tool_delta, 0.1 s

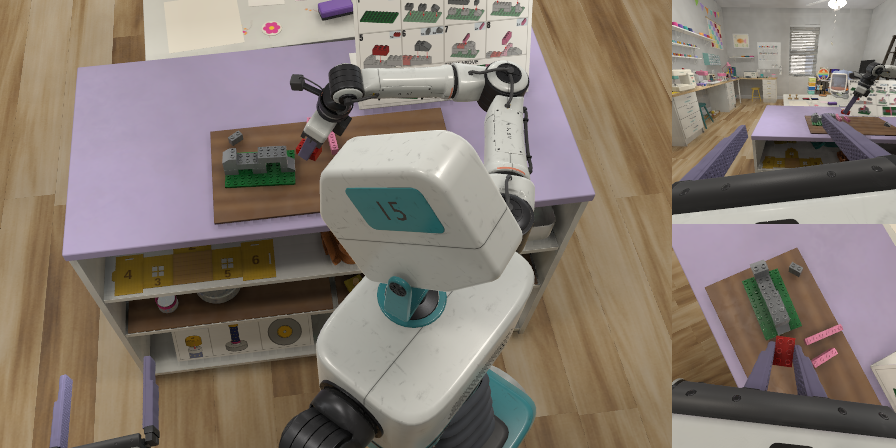R -75 1272 996, -31 94 16, 46 0 89, 31. L -378 1117 421, -14 10 98, 97 -16 16, 128. Base. Camera 2182, -1 85 53, 100 1 0

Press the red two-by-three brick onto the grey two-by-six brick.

R537485514506501482471 B500500500
